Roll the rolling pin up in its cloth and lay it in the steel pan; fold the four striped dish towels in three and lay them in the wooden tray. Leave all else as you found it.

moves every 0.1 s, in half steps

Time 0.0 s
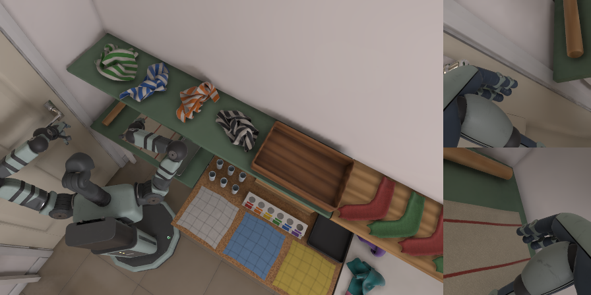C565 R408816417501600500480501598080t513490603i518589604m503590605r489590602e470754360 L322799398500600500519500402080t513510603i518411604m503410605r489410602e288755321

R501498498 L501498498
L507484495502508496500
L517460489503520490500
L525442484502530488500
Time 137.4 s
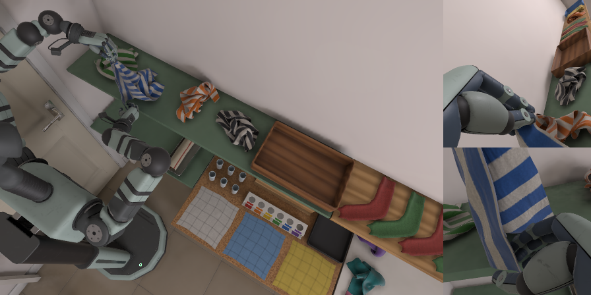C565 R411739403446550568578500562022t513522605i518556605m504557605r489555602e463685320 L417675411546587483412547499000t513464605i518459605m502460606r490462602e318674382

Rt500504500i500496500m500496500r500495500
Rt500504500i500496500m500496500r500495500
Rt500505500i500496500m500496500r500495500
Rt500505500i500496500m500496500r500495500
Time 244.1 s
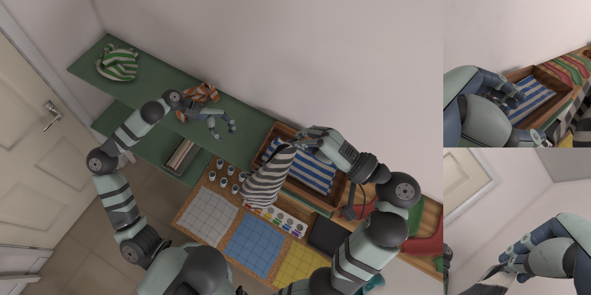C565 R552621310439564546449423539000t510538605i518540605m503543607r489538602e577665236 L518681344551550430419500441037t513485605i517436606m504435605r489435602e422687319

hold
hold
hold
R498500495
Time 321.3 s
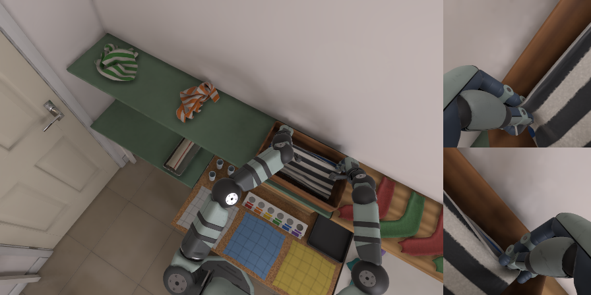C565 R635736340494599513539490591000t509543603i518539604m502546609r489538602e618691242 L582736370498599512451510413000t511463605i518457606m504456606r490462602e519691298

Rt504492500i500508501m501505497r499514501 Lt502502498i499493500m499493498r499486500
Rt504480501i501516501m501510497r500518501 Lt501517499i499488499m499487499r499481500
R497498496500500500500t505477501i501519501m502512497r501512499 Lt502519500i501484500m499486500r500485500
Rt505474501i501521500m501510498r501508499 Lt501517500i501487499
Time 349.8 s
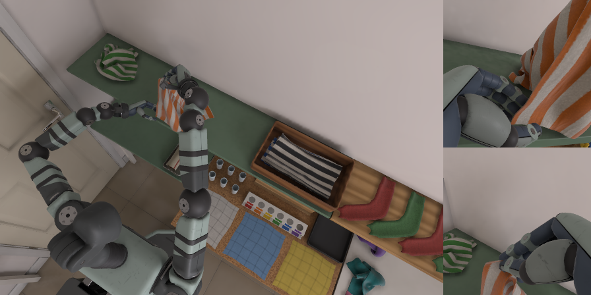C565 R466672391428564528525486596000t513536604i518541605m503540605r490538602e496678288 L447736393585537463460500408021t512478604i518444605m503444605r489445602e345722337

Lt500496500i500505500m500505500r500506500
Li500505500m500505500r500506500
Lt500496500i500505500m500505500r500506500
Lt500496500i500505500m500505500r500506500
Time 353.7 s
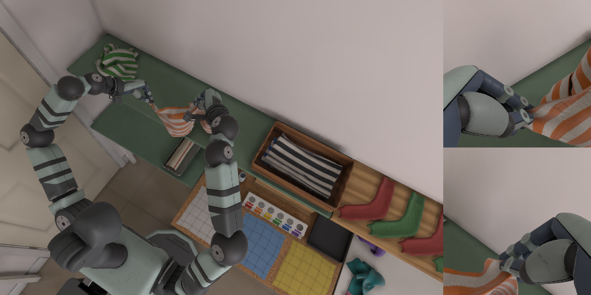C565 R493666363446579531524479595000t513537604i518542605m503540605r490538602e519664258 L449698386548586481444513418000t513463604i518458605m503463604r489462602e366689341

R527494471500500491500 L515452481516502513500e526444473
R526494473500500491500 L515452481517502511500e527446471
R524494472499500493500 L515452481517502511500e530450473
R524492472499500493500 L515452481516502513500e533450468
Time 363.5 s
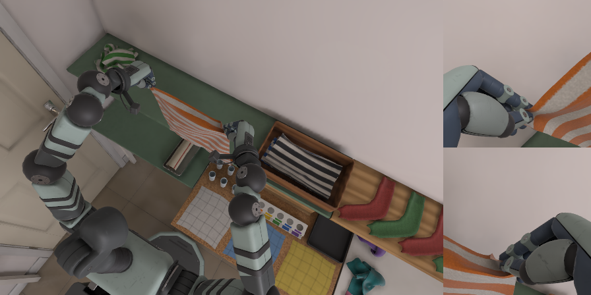C565 R519659336453571552546469583000t513537604i518541605m503539605r490538602e542667227 L462653368515595527454531417000t513462603i519458606m503463604r489462602e407654300

B500448500
B500449501
B500454501
R481498506499500497500 B500462501
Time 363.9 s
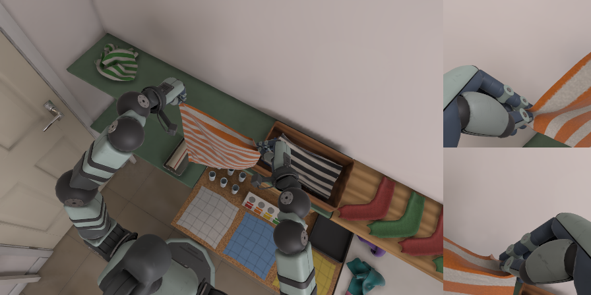C565 R542659324452570553546469583000t513537604i518541605m503539605r490538602e560667217 L485653355514595527453531417000t513462603i519458606m503463604r489462602e426654289

B500475500
R484496505 B500489500
B500494500
B501488500
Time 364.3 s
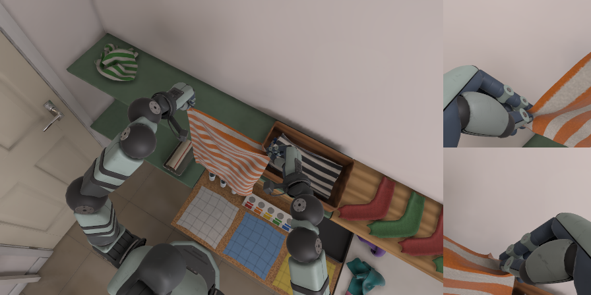C565 R546659321452571553546469583000t513537604i518541605m503539605r490538602e566666214 L489653352514595527454531417000t513462603i519458606m503463604r489462602e431654286

B503476500
B504466500
B504456500
B505449500
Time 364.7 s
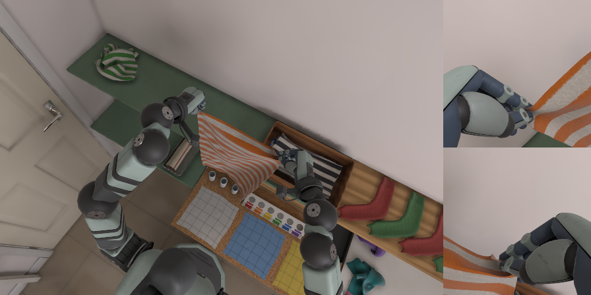C565 R557659317453571552546469583000t513537604i518541605m503539605r490538602e579667208 L500653348515595527454531417000t513462603i519458606m503463604r489462602e445654280

B506445500
B506442500
B506442501
B506443501
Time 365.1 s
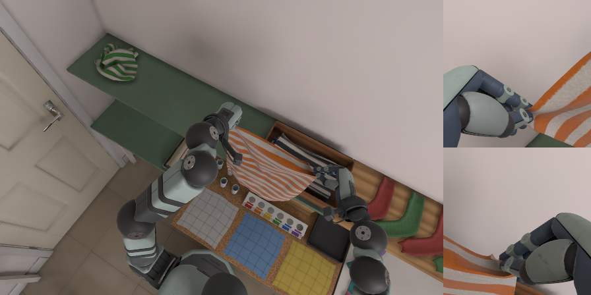C565 R580659306452571552546469583000t513537604i518541605m503539605r490538602e601666199 L524653338514595527454531417000t513462603i519458606m503463604r489462602e466654271

B506447500
B505452500
B504458500
B503466500
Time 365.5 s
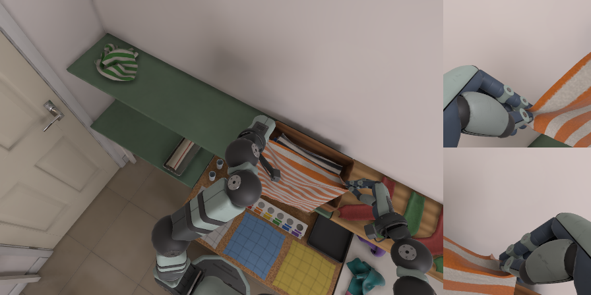C565 R601659298452570552546469583000t513537604i518541605m503539605r490538602e620666191 L544653329514595527454531417000t513462603i519458606m503463604r489462602e485654263

B502476500
B502486500
hold
hold
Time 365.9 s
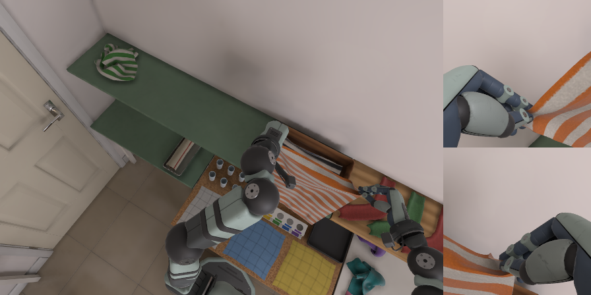C565 R607659295452570553546469583000t513537604i518541605m503539605r490538602e626666188 L550653326514595527454531417000t513462603i519458606m503463604r489462602e491654260

hold
hold
hold
hold
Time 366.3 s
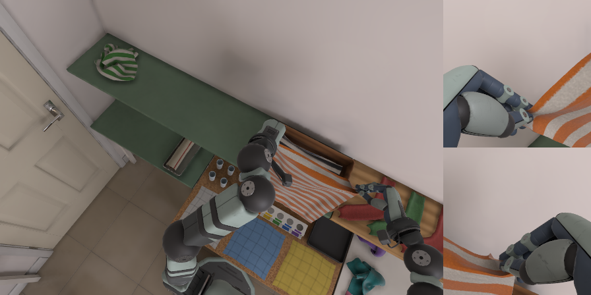C565 R605659296453571552546469583000t513537604i518541605m503539605r490538602e626666188 L548653327515595527454531417000t513462603i519458606m503463604r489462602e492654260

hold
hold
hold
hold
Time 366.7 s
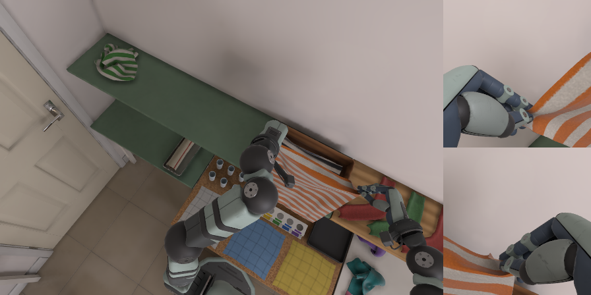C565 R606659295452571552546469583000t513537604i518541605m503539605r490538602e627666188 L549653327514595527454531417000t513462603i519458606m503463604r489462602e492654260

hold
hold
hold
hold
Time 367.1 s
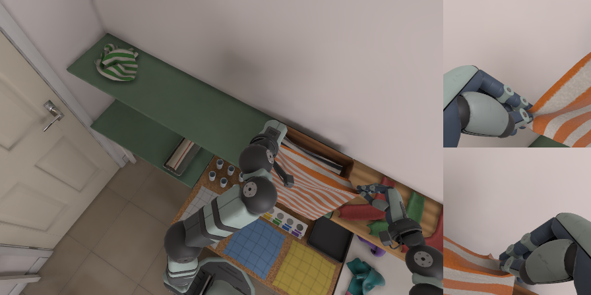C565 R606659296452571552546469583000t513537604i518541605m503539605r490538602e627666188 L549653327514595527454531417000t513462603i519458606m503463604r489462602e492654260

hold
hold
hold
hold
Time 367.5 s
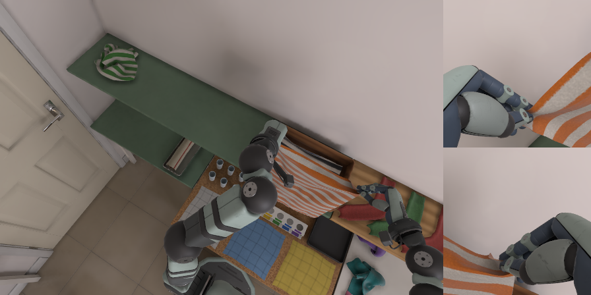C565 R606659296452571552546469583000t513537604i518541605m503539605r490538602e627666188 L549653327514595527454531417000t513462603i519458606m503463604r489462602e492654260

hold
hold
hold
hold
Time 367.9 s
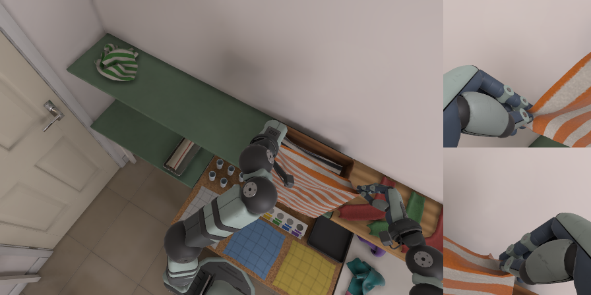C565 R606659296452571552546469583000t513537604i518541605m503539605r490538602e627666188 L549653327514595527454531417000t513462603i519458606m503463604r489462602e492654260

hold
hold
hold
R501486494506500497500 L501486494506500497500
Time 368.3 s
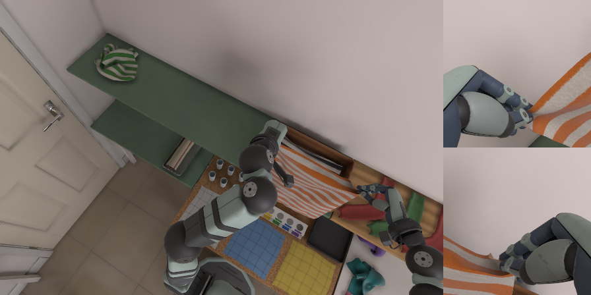C565 R606659296453571553546469583000t513537604i518541605m503539605r490538602e627666188 L549653327515595527454531417000t513462603i519458606m503463604r489462602e492654260

R503474490512500495500e509506500 L505474491511500492500
R505466487514500491500e509508500 L505468487514500491500
R507466488514502491500 L505468487514500491500
R506468489514502491500 L506468489514500491500
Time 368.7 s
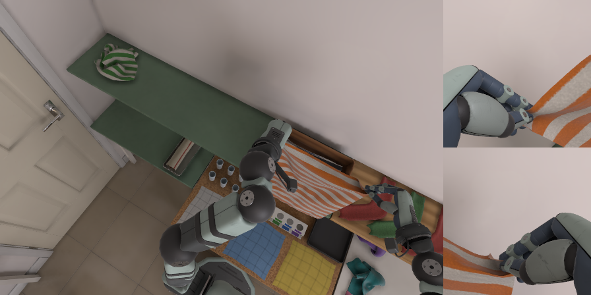C565 R608653294456568559544460580000t513537604i518541605m503539605r490538602e628667187 L551647325519592535456540420000t513462603i519458606m503463604r489462602e490654258

R506468489514500491500e511508501 L506468492514500491500
R506468489514500491500 L505468491514500491500
R507470490514500494500 L505468491515500492500e495500504
R503468490514500494500 L505468491515500492500e499502506
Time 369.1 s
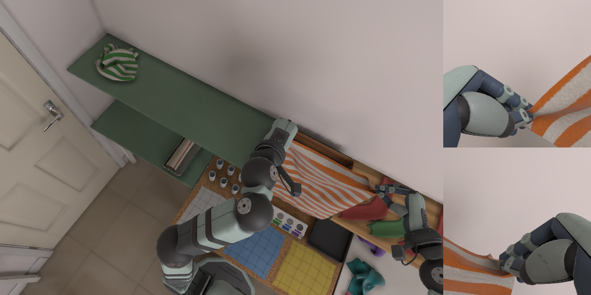C565 R610646292460563566542448575000t513537604i518541605m503539605r490538602e629668186 L553639324525585546458552426000t513462603i519458606m503463604r489462602e488653257

R500466491514500491500 L502468492514500491500e498502504
R497466494514500491500 L498468495513500493500e497500501
R496466495513500493500 L496468495513500493500e496500503
R496466498513500493500e502502513 L496468498514500491500
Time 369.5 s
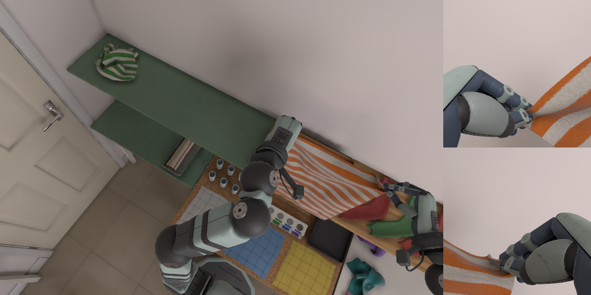C565 R610639292463560571539440570000t513537604i518541605m503539605r490538602e629668185 L554633323529580553461560430000t512462603i519458605m503463604r489462602e487653258

R498466499513500493500e503504515 L498468499514500491500
R497468501513500493500 L498466499513500493500
R496466498514502491500 L496466498513500493500
R497466496514500491500 L495466497513500493500
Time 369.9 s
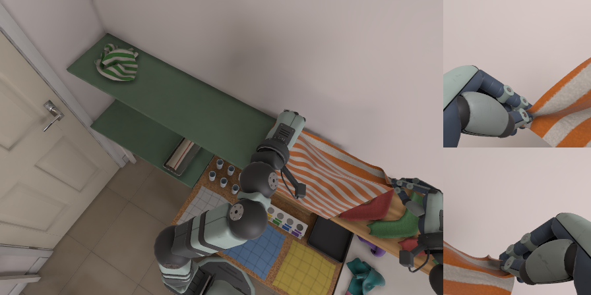C565 R610632292467554577535431563000t513537604i518541605m503539605r490538602e629668187 L554626324533572560465569437000t512461603i519458605m503463604r489462602e487654257

R497466496513500493500 L496466495514500491500e498502508
R498468499513500493500 L498468499513500493500
R500470504513500493500 L499472506510500494500
R505474512510500494500 L504476514510500494500
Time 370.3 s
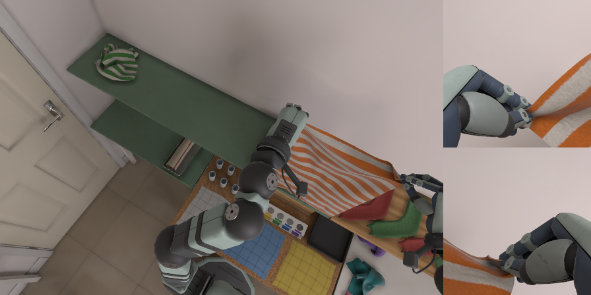C565 R611625293469548582531424557000t513537604i518541605m503539605r490538602e628668188 L554619324537565566468576443000t512461603i519458605m503463604r489462602e487654258

R510478519507500495500 L510478519507500495500
R511480522506500497500 L511480522506500497500
R511482522508500498500 L509482521506500497500
R509484521 L511486522506500497500
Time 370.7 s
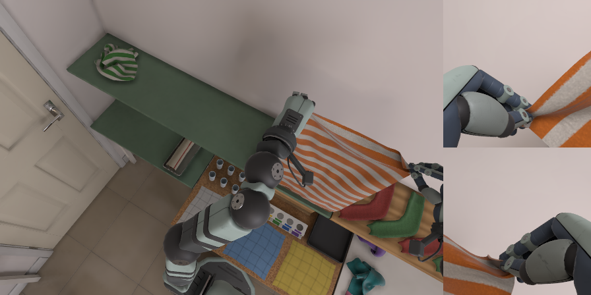C565 R614621298470545584530421553000t513537604i518541605m503539605r490538602e627667192 L557615330539561569470579447000t512461603i519458605m503463604r489462602e492654259

R511488522505500498500 L511488522506500497500
R512494525504500497500 L512494525
R513498527504500497500 L513498527504500497500
R514500528504502497500 L513500527504500497500
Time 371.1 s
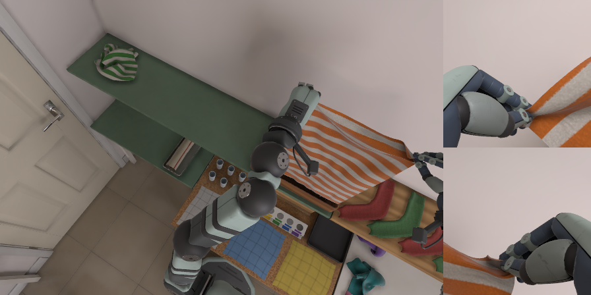C565 R617620304471544585529419551000t513537604i518541605m503539605r490538602e625667197 L560614335539558571472581449000t512461603i519458605m503463604r489462602e497655261

R513502527504500497500 L513502527504500497500
R512506525503500499500 L512506525
R513510523 L512510525
R511512522 L511512522
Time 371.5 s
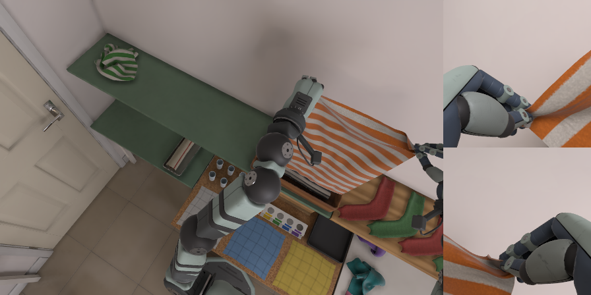C565 R620622310471543586528418550000t513537604i518541605m503539605r490538602e625668201 L564616341540557571472582450000t512461603i519458605m503463604r489462602e500657264

R511514522 L509516521
R506520514500500500500 L506522514500500500500
R501528507497500501500 L501528507497500501500
R499530502496500503500 L497530501495500502500
